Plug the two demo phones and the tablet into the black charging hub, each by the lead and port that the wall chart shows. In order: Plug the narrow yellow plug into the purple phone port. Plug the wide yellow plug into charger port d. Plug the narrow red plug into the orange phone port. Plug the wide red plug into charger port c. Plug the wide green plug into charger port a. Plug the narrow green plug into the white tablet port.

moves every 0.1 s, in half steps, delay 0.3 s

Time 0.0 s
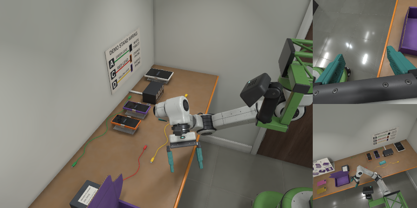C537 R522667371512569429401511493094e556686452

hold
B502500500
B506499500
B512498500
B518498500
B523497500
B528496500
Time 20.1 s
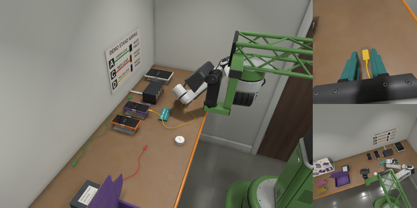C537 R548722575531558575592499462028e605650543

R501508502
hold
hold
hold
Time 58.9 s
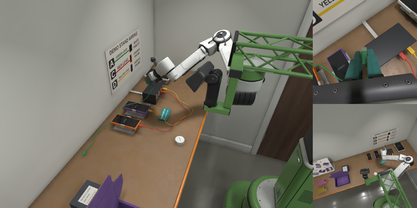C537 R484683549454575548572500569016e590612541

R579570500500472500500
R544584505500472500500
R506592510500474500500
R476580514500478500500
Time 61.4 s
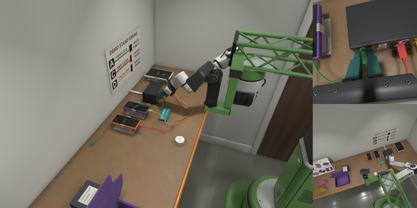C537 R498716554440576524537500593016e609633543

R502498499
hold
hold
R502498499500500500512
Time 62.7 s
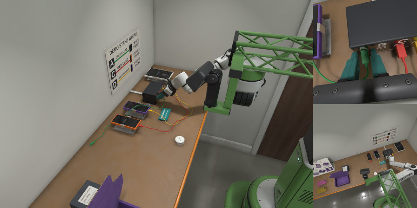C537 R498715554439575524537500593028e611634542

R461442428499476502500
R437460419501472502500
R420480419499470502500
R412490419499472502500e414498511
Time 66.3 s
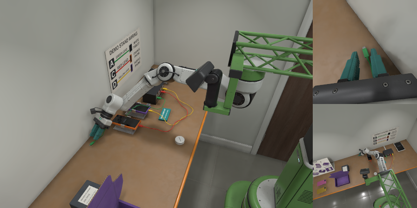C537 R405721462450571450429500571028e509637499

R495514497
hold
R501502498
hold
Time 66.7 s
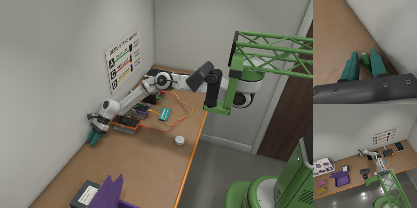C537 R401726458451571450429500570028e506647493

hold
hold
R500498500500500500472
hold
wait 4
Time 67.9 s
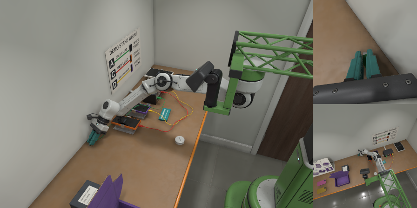C537 R401727458451571450429500570012e506647492

R503484503e507498514
R506464508e510484525
R510438517498504501500e520460542
R513416522497508503500e529446555
R516404535497512505500e537442565
R519404544495512505500e544436561
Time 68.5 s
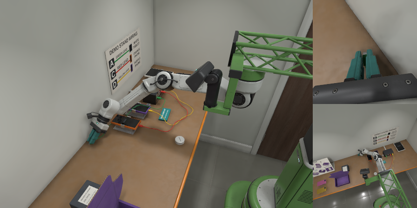C537 R402724459450571450429500570012e507646495

R525412554495512503500e545438555
R529418563495510503500e550440553
R532428575497510505500e554452554
R534440581497512505500
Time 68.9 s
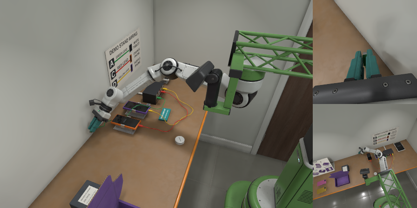C537 R405705466444568452435499576012e515634507

R537452586497512505500
R538458591495512505500
R541466594495512503500
R548468593497512503500
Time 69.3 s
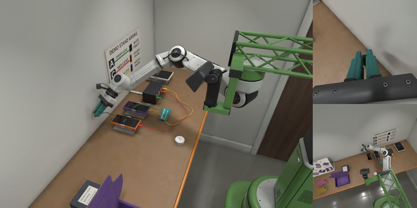C537 R411690481438565456441500581012e526623518

R554470587498512506500
R561476584497512505500
R565480577497510505500e579494537
R567486567497510505500e579490531
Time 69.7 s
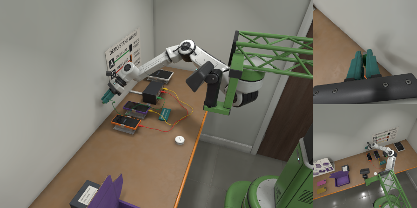C537 R420682500432562460449500586012e540620529

R554490547499508504500e564496523
R538496529499506502500e543504516
R519498513e521502508
Re506500502
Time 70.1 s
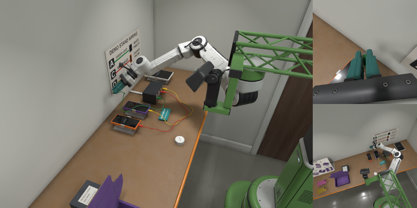C537 R433678517427558464456500590012e557618537

hold
hold
hold
R519500499
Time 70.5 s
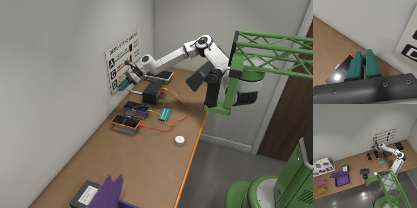C537 R439677521425557466459500591012e563618539

R540500496
R569500496500504500500
R590502495501510498500
R605502495501512496500
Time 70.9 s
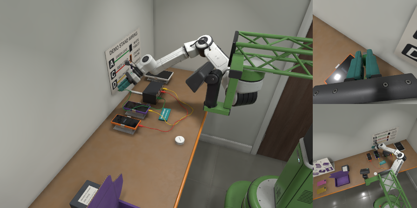C537 R440677521425557466459500591012e564618539

R609502496501512496500
R610502500501514498500
R611504504499514498500
R609506512499512496500
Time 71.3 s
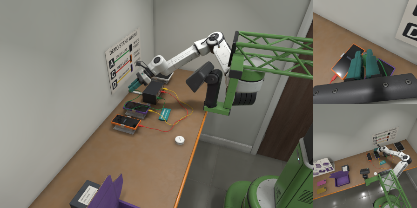C537 R458678520424558471464500593012e581614541

R609508518501512496500
R606508528501514496500
R605508534501514496500
R602510544501514496500
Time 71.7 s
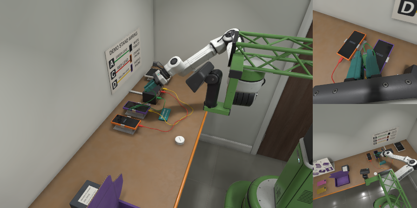C537 R481678521423560479474500597012e603609539

R601512549499514496500
R595514556499512496500e581500459
R588514565499512498500e572504461
R584516574501514498500
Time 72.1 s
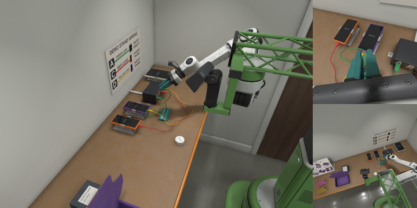C537 R503680528422562488485500599012e624607533

R576518580501514496500
R565518590501514496500
R555520597501514496500
R543522602499516496500
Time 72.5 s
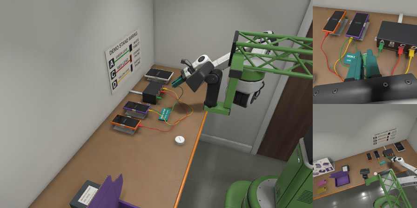C537 R522683541423563495494500600012e640608524

R534522606499516496500
R523522608501514498500
R515522609501514498500
R508524610501516496500e458518532
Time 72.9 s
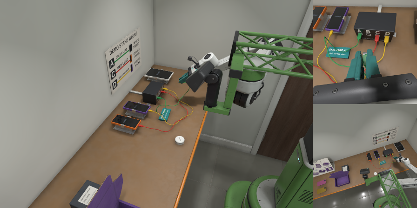C537 R534688562424565503505501600012e644612523

R506524609501516496500
R506524611501514496500
R504526611499514496500
R501532606499516496500
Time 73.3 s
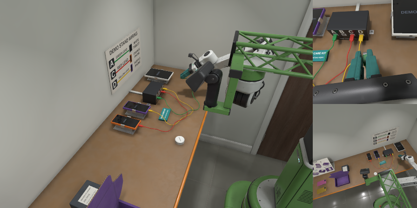C537 R538693585426567510515501599012e639618528

R496540600501516496500
R488556586501514496500
R474568568501514498500
R464566542501512498500
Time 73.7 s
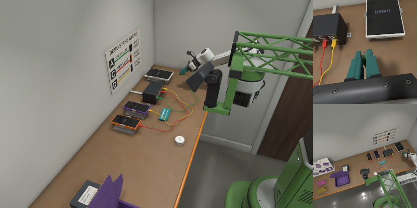C537 R539699608430569517525501597012e627625536

R458552524501510498500e453554512
R463530515e463538507
R470512511501504498500e472522505
R484502506e485510502
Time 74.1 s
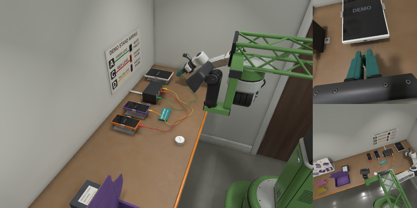C537 R534711622433570523534501594012e614638541

Re496504501
hold
hold
hold
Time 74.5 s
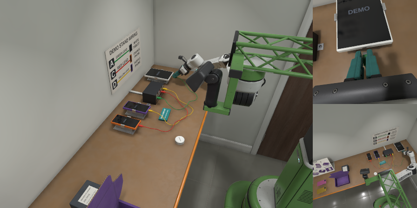C537 R528716625435571526537500593012e608644543

R495498503
R488498505
R486498505
R489498503
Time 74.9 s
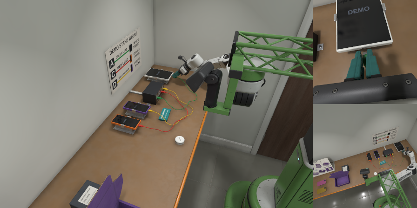C537 R528715625434571526537500593012e608644543

R491500504
R488500505
R484500506
R480500507501500502500
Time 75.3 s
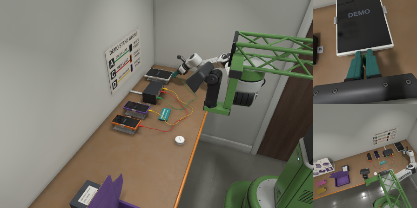C537 R526715626435571526537500593012e605645543

R480500507
Re492516500
R493498502
R500498500
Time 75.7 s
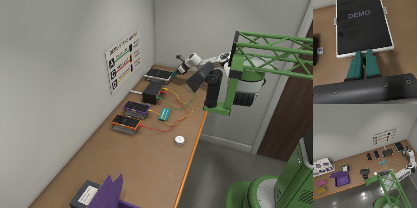C537 R524715627435572525536500593012e603645543

R502498499
hold
R502498499
hold
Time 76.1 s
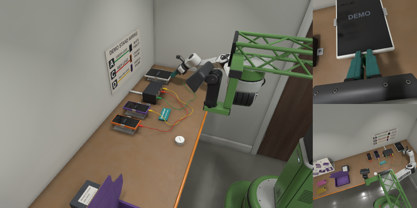C537 R524715627434571526537500593012e603646543

hold
R502498499500500500516
hold
hold
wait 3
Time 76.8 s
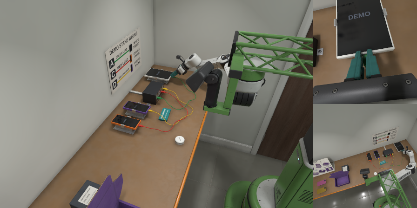C537 R524715627434571526537500593015e604646543

R502492499
R507474496
R521450491
R539426485
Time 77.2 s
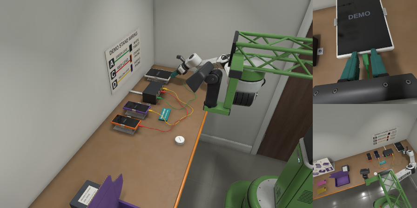C537 R525715626434571526537500593028e604646543

R553414481
R560414477
R559422474
R554430477
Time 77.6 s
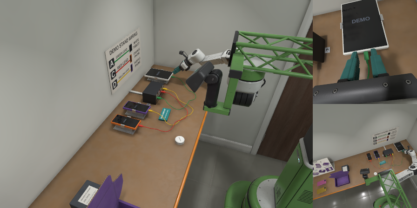C537 R530703624434570526537500593028e611638542

R544446483
R530464487
R517480492
hold
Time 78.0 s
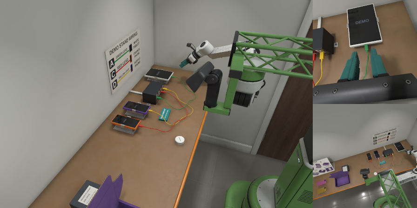C537 R542688620434571527537500593028e624624537

hold
hold
hold
hold
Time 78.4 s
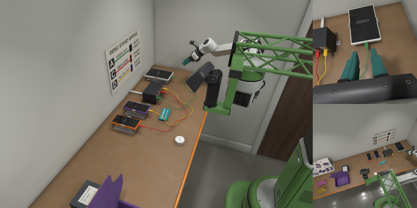C537 R545684618434571526537500593028e628620535

hold
hold
hold
hold
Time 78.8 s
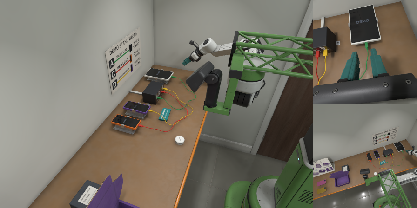C537 R545684618434571526537500593028e628620535

hold
hold
